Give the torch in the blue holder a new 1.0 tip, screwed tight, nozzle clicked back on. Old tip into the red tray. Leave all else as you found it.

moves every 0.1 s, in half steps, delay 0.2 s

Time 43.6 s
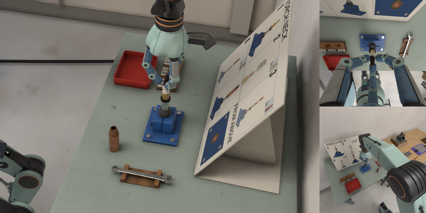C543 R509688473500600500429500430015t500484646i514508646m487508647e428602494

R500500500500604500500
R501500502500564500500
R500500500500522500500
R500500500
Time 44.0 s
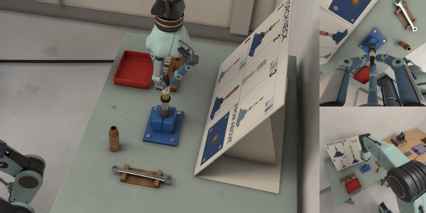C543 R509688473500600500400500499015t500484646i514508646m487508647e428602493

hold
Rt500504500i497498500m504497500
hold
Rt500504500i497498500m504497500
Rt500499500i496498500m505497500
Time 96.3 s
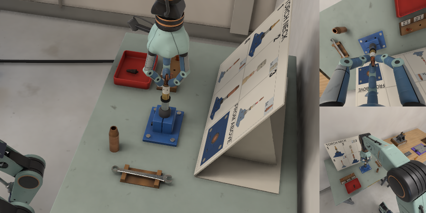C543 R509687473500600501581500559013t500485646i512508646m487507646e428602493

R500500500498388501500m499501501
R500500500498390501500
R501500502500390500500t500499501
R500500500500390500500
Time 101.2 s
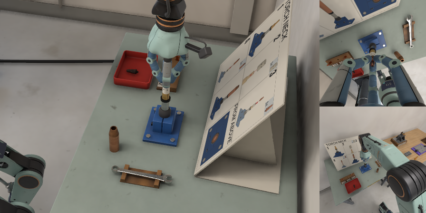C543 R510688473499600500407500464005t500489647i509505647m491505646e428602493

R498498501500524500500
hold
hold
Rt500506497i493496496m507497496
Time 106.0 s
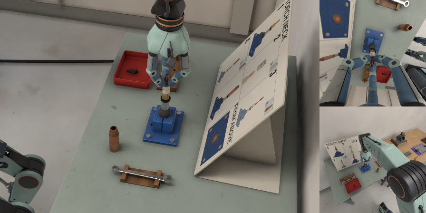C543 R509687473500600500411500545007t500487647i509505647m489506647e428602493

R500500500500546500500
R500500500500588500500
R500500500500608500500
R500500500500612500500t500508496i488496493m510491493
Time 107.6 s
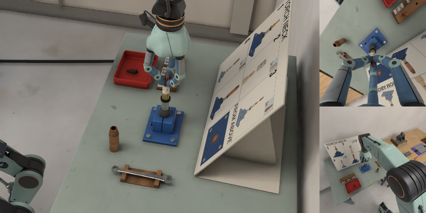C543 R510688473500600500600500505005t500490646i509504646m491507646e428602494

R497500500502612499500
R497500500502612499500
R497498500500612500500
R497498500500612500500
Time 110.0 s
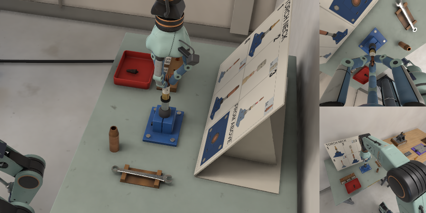C543 R509688473500600500401500484011t500486646i511506646m488506646e428602494

R500500500500390500500i501501500
R500500500500388500500i502501500
R500500500500388500500t500499500m500501500
R500500500500390500500
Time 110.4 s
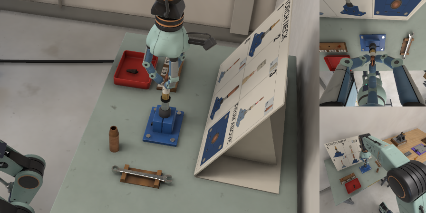C543 R510688473500600500443500418013t500485646i512507646m487507646e428602494

R500500500498390501500
R500500500498390501500
R500500500501388502500m499500500
R500500500501390502500
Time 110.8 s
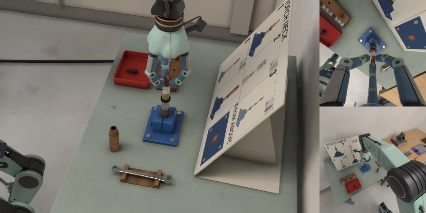C543 R509688473500600500522500403015t500484646i514508646m487508646e428602494

R500500500500390500500
R500500500500390500500
R500500500500390500500
R500500500500388500500
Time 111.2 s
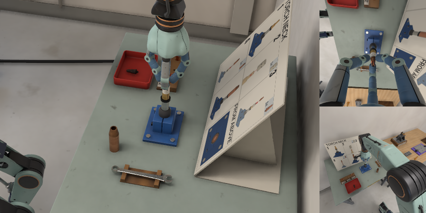C543 R509688473500600500587500451016t500484646i514508646m486508646e428602493

R500500500500390500500
R500500500500390500500
R500500500500390500500
R500500500500390500500
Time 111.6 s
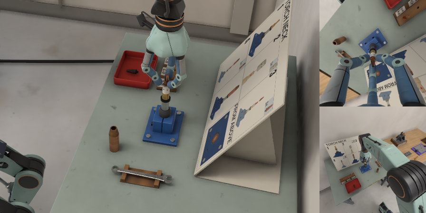C543 R509688473500600500595500531016t500484646i514508646m486508646e428602493

R500500500500390500500
R500500500500388500500
R500500500500390500500
R500500500500388500500
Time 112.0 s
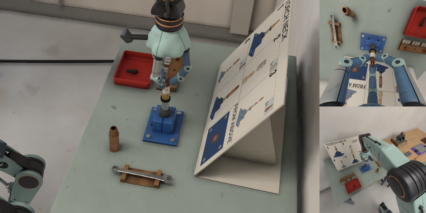C543 R509688473500600500541500591016t500484646i514508646m486508646e428602493

R500500500499388498500
R500500500499390498500
R500500500500390500500
R500500500500396500500
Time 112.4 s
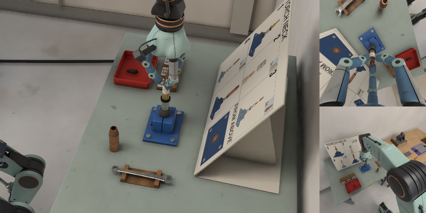C543 R509688473500600500461500592016t500484646i514508646m486508646e428602493

R500500500500436500500
hold
R500500500500496500500
hold
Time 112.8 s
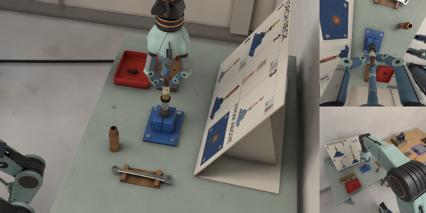C543 R509688473500600500411500546016t500484646i514508646m486508646e428602493

hold
Rt500505500i496497500m504498500
hold
Rt500505500m504498500
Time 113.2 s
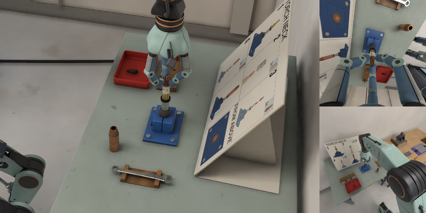C543 R509688473500600500410500544016t500484646i514508646m486508646e428602493

Rt500499500i496497500m504498500
Ri498499500m501500500
Rt500505497i495497497m505497497
Rt500511495i491495494m509495494
hold
R500500500500508500500t500509496m508495495
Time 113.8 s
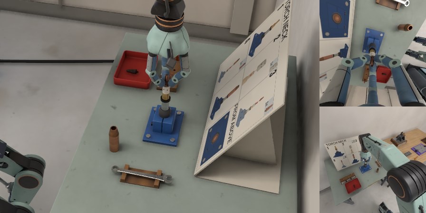C543 R509688473500600500410500545008t500486647i510505647m490506647e428602493

R500498500500548500500
R500498500500588500500
R500500500500608500500i491494494m508494495
R500498500500610500500t500509496i490493494m510493494
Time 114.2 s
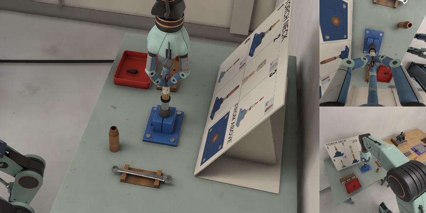C543 R510688473500600500418500557006t500488646i509505646m491506646e428602493

R500498500500612500500t500510495i489492493m511492493
R500500500500610500500t500511495i488492492
R500500500500612500500
R500498500500612500500m512492492
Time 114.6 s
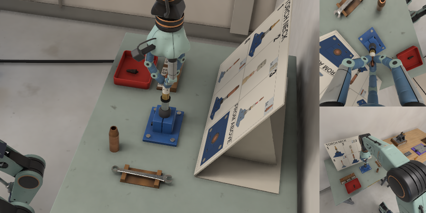C543 R510688473500600500485500599006t500489646i509505646m491506646e428602493

R500498500500610500500
R499498498500610500500
R499498498500612500500
R499500498500612500500
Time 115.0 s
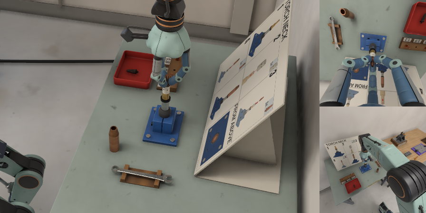C543 R510688473500600500563500577005t500489646i508506646m491505646e428602494

R499500498502612499500
R499498498502610499500
R497498500500612500500
R497498500500612500500
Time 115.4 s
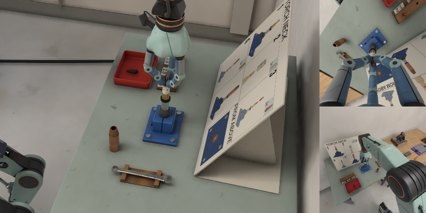C543 R510688473500600500600500505005t500489646i509506646m491506646e428602494

R497498500500612500500
R497498500502612499500
R497498500502610499500
R497498500500610500500
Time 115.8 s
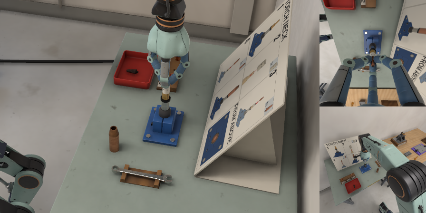C543 R510688473500600500571500429005t500489646i509506646m491506646e428602494

R497500500500610500500
R498498501500612500500
R498498501500612500500
R498500501500612500500
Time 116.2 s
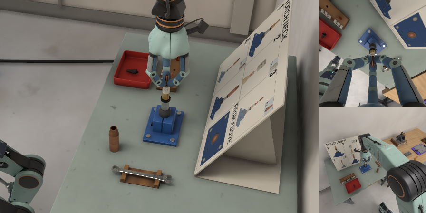C543 R510688473500600500495500400005t500489646i509506646m491506646e428602493

R498498501500612500500
R498498501500612500500
R498498501500612500500
R498498501500606500500
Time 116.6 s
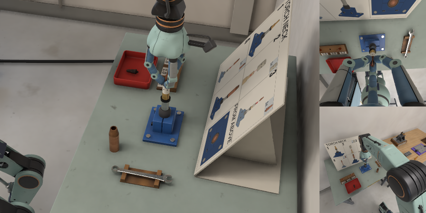C543 R510688473500600500423500436005t500489646i509506646m491506646e428602493

R498498501500564500500
R498498501500522500500t500510495i488491492m511491493
hold
hold
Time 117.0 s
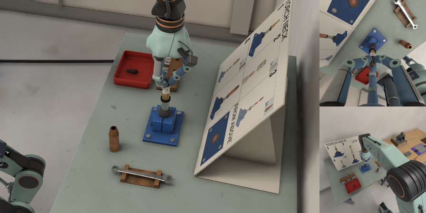C543 R510688473500600500400500500005t500489646i509505646m491505646e428602493

Rt500508496i491493494m508494495
R500498500500498500500t500503498i497498498m503498498
R500500500500496500500t500499500i501501500m499501500
R500500500500486500500t500497500i503502500m497502500
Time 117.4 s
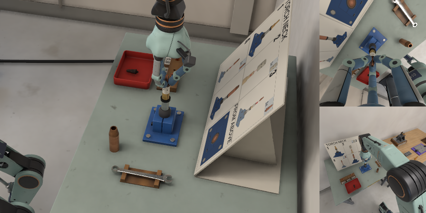C543 R510688473500600500400500502005t500488647i509505646m491505646e428602493

R500500500500448500500t500497500
R500500500500410500500i502501500
R500500500500394500500i502501500
R500500500500390500500t500499500m499501500
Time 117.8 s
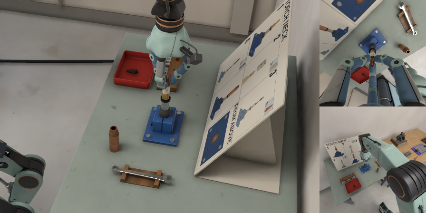C543 R510688473500600500403500475012t500485647i511507646m488507646e428602493

R500500500500388500500
R500500500500388500500m499501501
R500500500500390500500i501500501
R500500500500390500500
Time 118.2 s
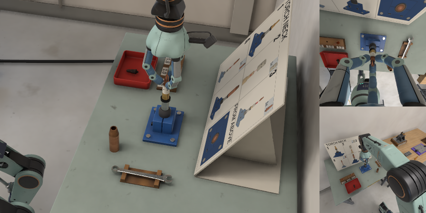C543 R510688473500600500453500412014t500484647i513508646m487507646e428602493

R500500500500390500500
R500500500500388500500
R500500500500390500500
R500500500500388500500
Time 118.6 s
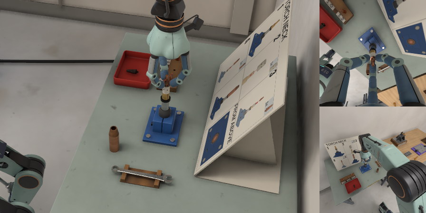C543 R510688473500600500533500405016t500484647i514508647m486508647e428602493

R500500500498390501500
R500500500498390501500
R500500500500390500500
R500500500500390500500
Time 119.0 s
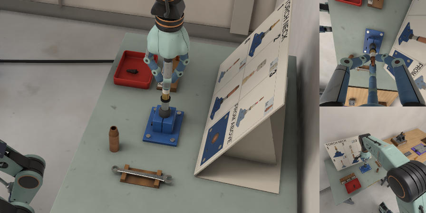C543 R510688473500600500592500460016t500484647i514508647m486508647e428602494

R500500500500390500500
R500500500498388501500
R500500500498388501500
R500500500500390500500
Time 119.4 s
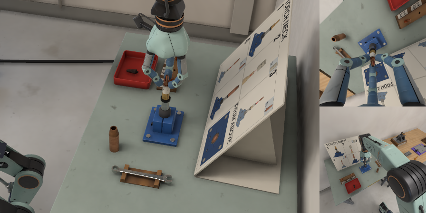C543 R510688473500600500591500541016t500484647i514508647m486508647e428602493

R500500500500390500500
R500500500500390500500
R500500500500388500500
R500500500500388500500
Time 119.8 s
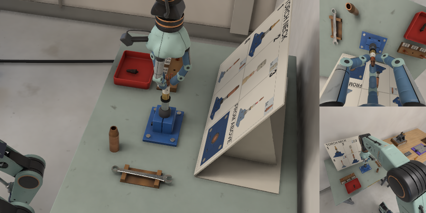C543 R510688473500600500532500595016t500484647i514508647m486508647e428602493

R500500500500390500500
R500500500500390500500
R500500500500390500500
R500500500499398498500
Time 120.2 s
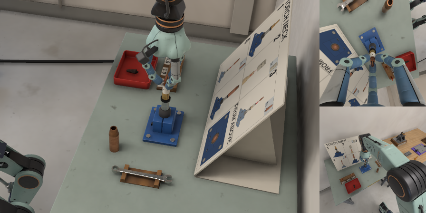C543 R510688473500600501451499587016t500484647i514508647m486508647e428602493

R500500500499436498500
R500498500500476500500
R500500500
hold
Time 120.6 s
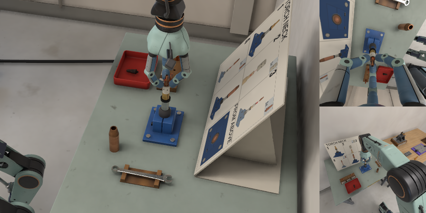C543 R510688473500600500411500545016t500484647i514508647m486508647e428602493

Rt500505500i495497500m505497500
hold
Rt500505500i495497500m505497500
Rt500500499i494497499m501499499
Rt500505498i494497497m506496497
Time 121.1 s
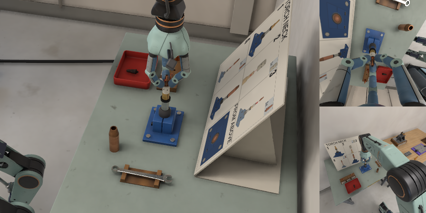C543 R510688473500600500411500545010t500487647i511506647m489506647e428602493

Rt500509495i489494493m511493493
R500500500500508500500t500511495i488493492m513493492
R500500500500546500500t500508496i491494494m511494494
R500498500500588500500
R500498500500608500500t500508496i490495494m511493494
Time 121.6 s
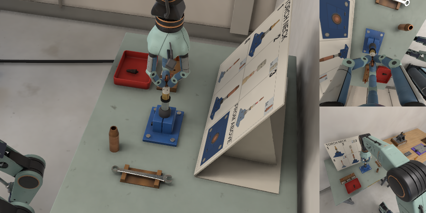C543 R509688473500600500412500547006t500488646i509505647m490506647e428602493

R500500500500612500500t500509496i488495493m511491493
R500498500500612500500t500510495i486496492m511489492
R500498500500612500500t500510495i485496492
R499500498500610500500
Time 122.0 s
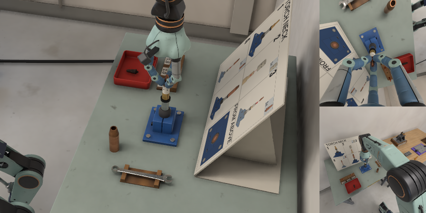C543 R510688473500600500465500594005t500489646i510503647m492507646e428602493

R499498498500612500500m511488492
R499498498501612502500
R500498500501612502500
R499498498500610500500
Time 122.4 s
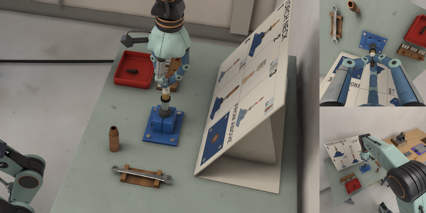C543 R510688473500600500546500589005t500489646i509504647m492507647e428602494

R497498500500612500500
R497498500500610500500
R499500498500612500500m511487491
R497498500500610500500
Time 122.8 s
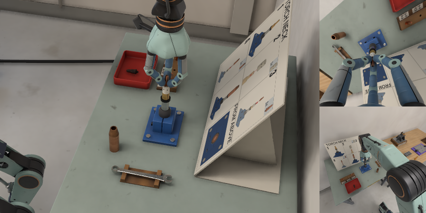C543 R510688473500600500597500525005t500489646i509504647m492507647e428602493

R497498500500610500500i485496491
R497498500500612500500
R497498500500612500500
R497498500500612500500
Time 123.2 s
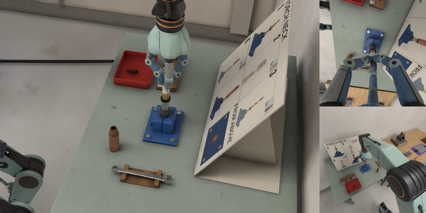C543 R510688473500600500584500446005t500489646i509504647m492507646e428602493

R497498500500612500500i484496491m510486491
R498498501500612500500
R498498501500612500500
R498498501500612500500
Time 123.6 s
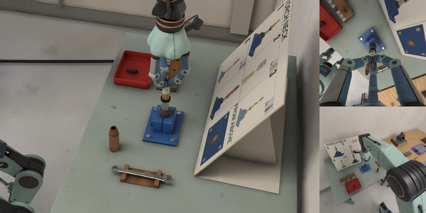C543 R510688473499600500516500401005t500489646i510504646m492506646e429602493

R498498501499610498500
R498498501499610498500
R498498501502610499500
R498498501502610499500i484498492m510487492
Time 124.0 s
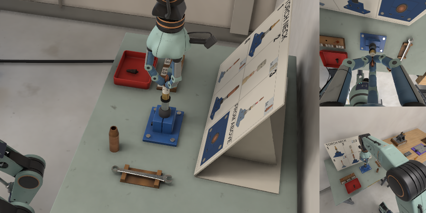C543 R510688473499600500437499422005t500489646i509504646m491505646e429602493

R500498500500604500500
R498500501500568500500i482502492m508484492
R498500501500524500500m507482492
hold
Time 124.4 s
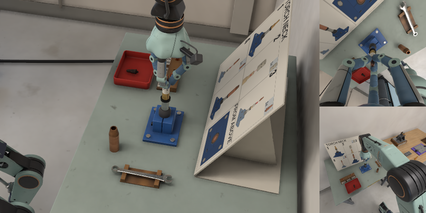C543 R510688473500600500400500492005t500489646i510501646m493508646e428602493

hold
Rt500508496i492497496m508491494
Rt500503498i499497499m502496498
Rt500499500i505499501m500503500
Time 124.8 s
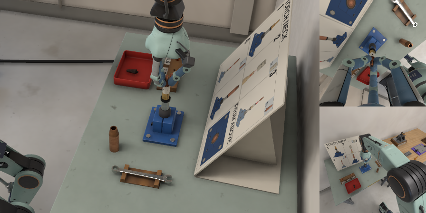C543 R509688473500600500400500502005t500488647i504509645m493507646e428602493

Rt500497500i506500501m499505500
Rt500495500i508501501m497505500
Rt500490500i513503501m491506500
Rt500493500i512501501m492503500
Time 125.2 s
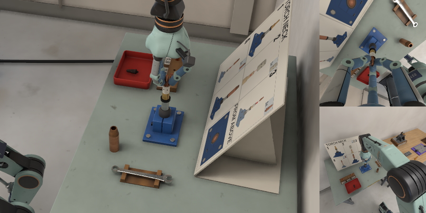C543 R509688473500600500400500502009t500486647i505511645m490507647e428602493

Rt500496500
Ri504499501m497500500
hold
hold
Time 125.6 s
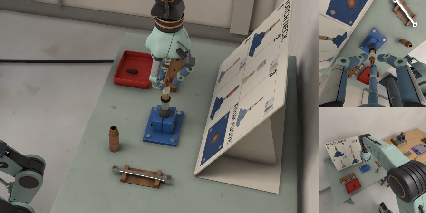C543 R509688473500600500400500502026t500478647i517511646m483511646e428602493

hold
R500484500
R500470500
R500466500
R499470496
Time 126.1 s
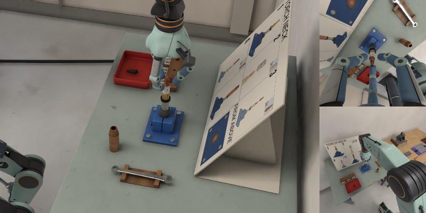C543 R509687473500600500400500502027t500478647i519511647m482511646e428602493

R495480476501496502500
R487490454501494502500
R479498427500490500500
R474504411502488499500
